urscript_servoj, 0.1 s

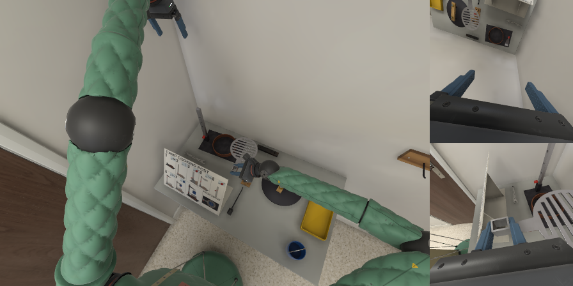R joints 97 55 -113 122 -69 25 -33, 658 -83 290, 10 77 -63, 99 -15 -2, 32. L joints 141 -15 147 55 40 89 153, 950 211 812, 15 -12 -98, 19 98 -9, 110. Torso joints 781. Base. Camera 292 -180 1222, 46 22 -86, 25 -96 -11
servoj([1.6922, 0.9583, -1.9751, 2.1350, -1.2104, 0.4435, -0.5740]) # right
rq_move(181) # right
servoj([2.4683, -0.2660, 2.5597, 0.9579, 0.7059, 1.5552, 2.6764]) # left
rq_move(0) # left
set_torso([0.781])
set_base([0.000, 0.000, 0.0000])

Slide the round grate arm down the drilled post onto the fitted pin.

servoj([1.8284, 0.8710, -2.1002, 2.1402, -1.4984, 0.3116, -0.1376]) # right
rq_move(255) # right
servoj([2.4696, -0.2677, 2.5602, 0.9625, 0.7064, 1.5527, 2.6750]) # left
set_torso([0.782])
set_base([0.000, 0.000, -0.0003])
